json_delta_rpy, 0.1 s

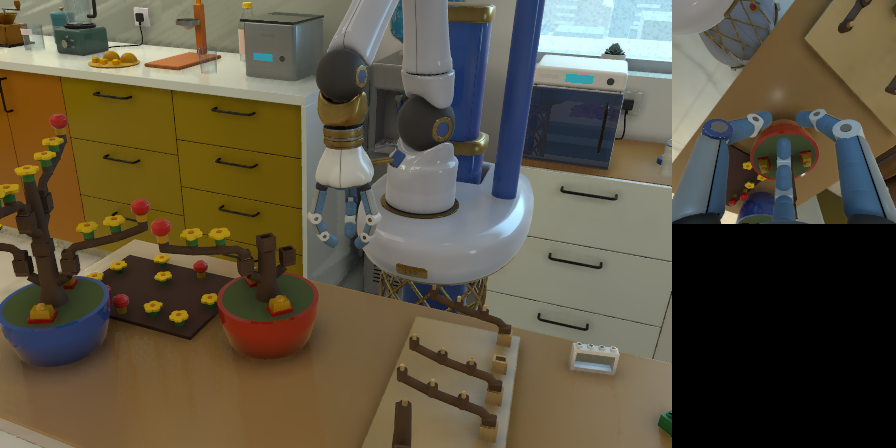R 380 -32 155, 3 7 -100, 97 23 5, 33, tips 0 -24 146, 21 12 146, -21 12 146. Base. Camera 1198 289 585, -84 -35 -42, -39 92 1

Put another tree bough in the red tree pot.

{"arm": {"position": {"x": -2.9, "y": 23.2, "z": -1.9}, "rotation": {"roll": -0.6, "pitch": 0.7, "yaw": -1.1}}}
